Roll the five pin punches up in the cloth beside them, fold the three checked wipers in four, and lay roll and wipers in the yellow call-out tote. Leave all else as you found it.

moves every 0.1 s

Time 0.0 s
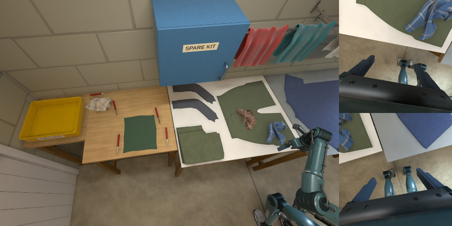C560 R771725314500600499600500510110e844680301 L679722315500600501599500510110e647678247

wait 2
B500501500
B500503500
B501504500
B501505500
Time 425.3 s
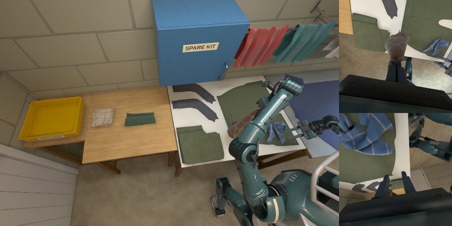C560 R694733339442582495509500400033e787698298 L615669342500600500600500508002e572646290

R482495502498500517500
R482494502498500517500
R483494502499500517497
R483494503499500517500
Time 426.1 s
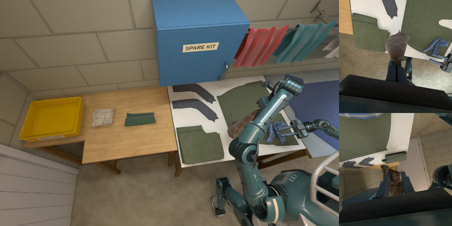C560 R678727341408539492509500400030e787706298 L615669342500600500600500508002e572647290

R484493502498500517500e495515505
R484493503499500517500e495518505
R484493502499500516500e494517506
R485493502498500516500
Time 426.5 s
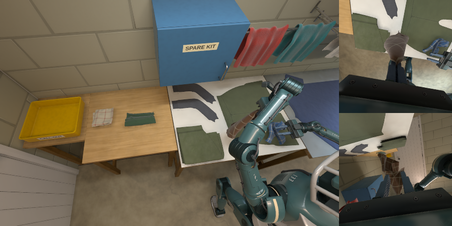C560 R671724342402516491509500400030e785713300 L615670342500600500600500508002e572647290

R486493503498500516500
R492496502499500510500
hold
hold
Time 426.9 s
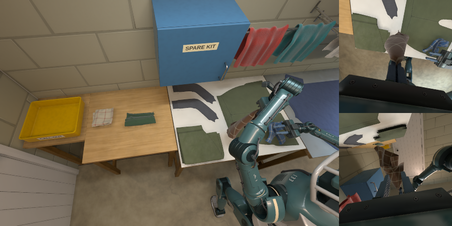C560 R668723343400504491509500400030e782718302 L615669342500600500600500508002e572647290

hold
hold
hold
hold
hold
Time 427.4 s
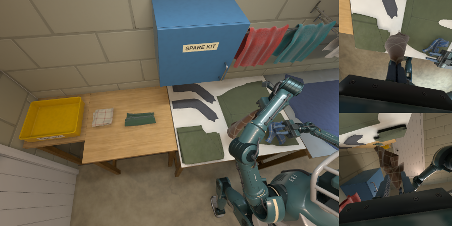C560 R668723343400504491509500400030e782718302 L615669342500600500600500508002e572647290

hold
hold
hold
hold
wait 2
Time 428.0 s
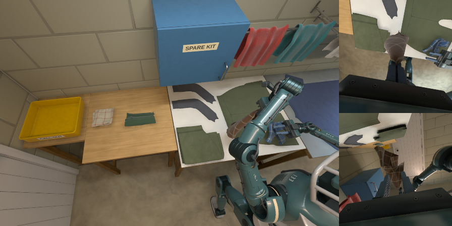C560 R668723343400504491509500400030e782718302 L615669342500600500600500508002e572647290

B499503500
B498507500
B496511500
B495515500
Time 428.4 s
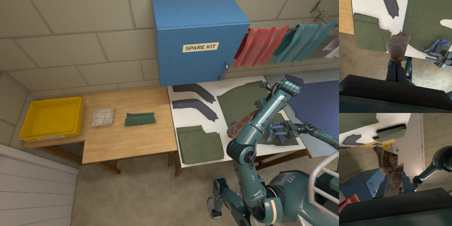C560 R665723342400504491509500400030e780718301 L612669341500600500600500508002e569647289

B494520499
R499500500 B493523499
B492526499
B491529500
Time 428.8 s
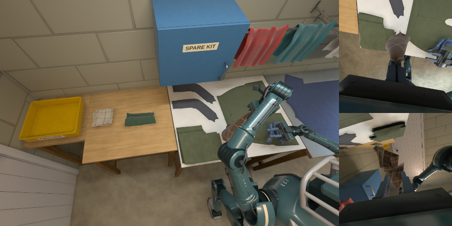C560 R655723337400504491509500400030e770718297 L602669337500600500600500508002e560647285

B490531499
B489533499
B488535499
B488537499
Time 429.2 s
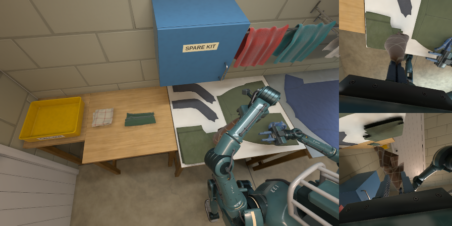C560 R641723331400504492509500400030e757718290 L588669330500600500600500508002e546647279

B488538499
B488538499
B488537500
B488537500
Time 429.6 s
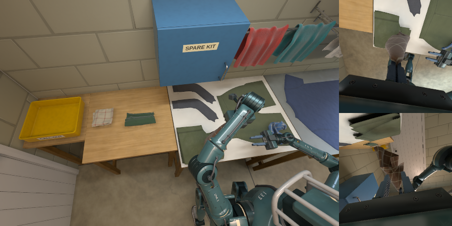C560 R625723324400504492508500400030e741718283 L572669324500600500600500508002e530647272

B488536499
B489535499
B490532499
B490530499
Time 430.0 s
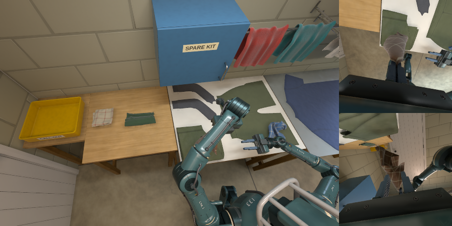C560 R610723318400504492508500400030e726718277 L558669318500600500600500507002e515647266

B491527499
B492524500
B494521500
B495517500
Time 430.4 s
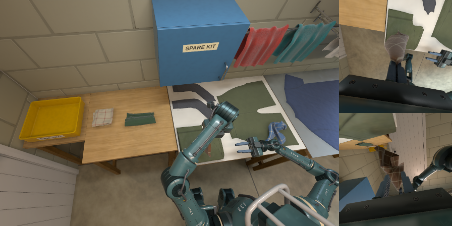C560 R601723314400504492508500400030e716718272 L548669314500600500600500507002e505647262

B496513499
B497509499
B498505500
hold
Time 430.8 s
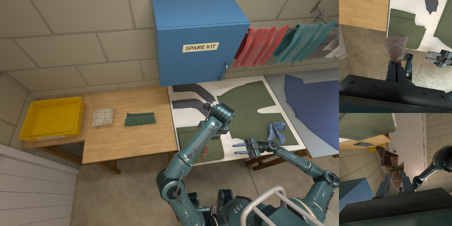C560 R597723312400504492508500400030e712718270 L545669312500600500600500507002e501647260

B500502500
B500505500
B500508500
B500511500
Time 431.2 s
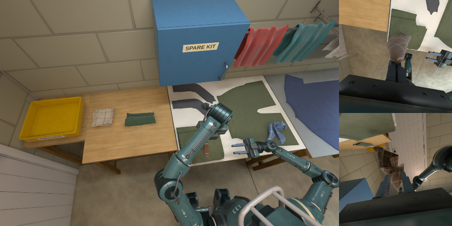C560 R595723312400504492508500400030e710718270 L543669312500600500600500507002e499647260

B500514500
B500517500
B500519500
B500522500
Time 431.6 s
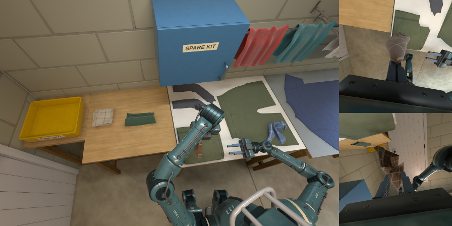C560 R588723312400504492508500400030e703718269 L535669311500600500600500507002e492647259

B500524500
B500526500
B500527500
B500530500
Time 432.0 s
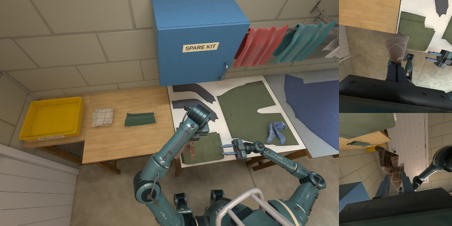C560 R576723311400504492508500400030e691718268 L523669310500600500600500507002e481647258

B500532500
B500534500
B500535501
B500536501
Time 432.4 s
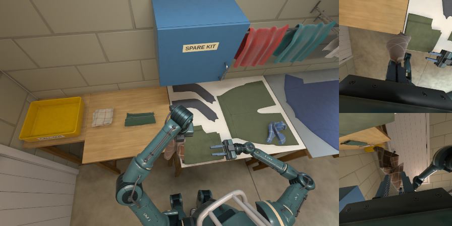C560 R561723309400504492508500400030e677718267 L508669309500600500600500507002e466647257

B500537500
B500538500
B500538500
B500538500
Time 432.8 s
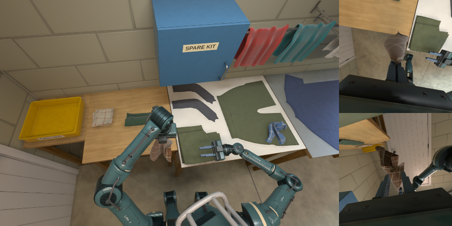C560 R544723308400504492508500400030e660718266 L491669308500600500600500507002e449647256

B500539500
B500540500
B500539500
B500538500
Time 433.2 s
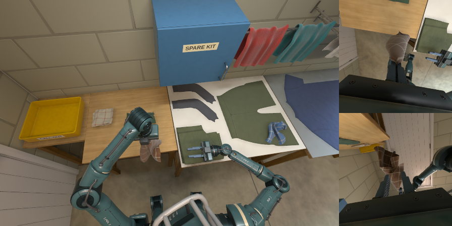C560 R529723306400504492508500400030e643718264 L476669306500600500600500507002e432647254

B500538500
B500537500
B500537501
B500535501
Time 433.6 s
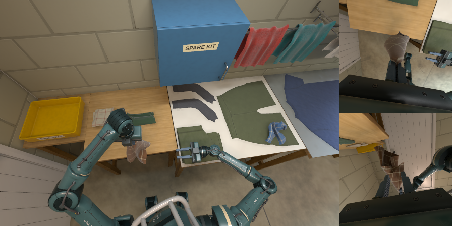C560 R512723305400504492508500400030e626718263 L460669305500600500600500507002e416647253

B500533500
B500531500
B500531500
B500529500
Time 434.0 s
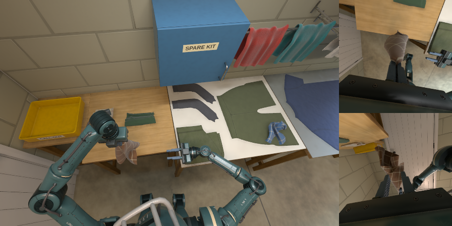C560 R496723304400504492508500400030e612718262 L444669303500600500600500507002e401647251

B500526500
B500524500
B500522500
B500519500
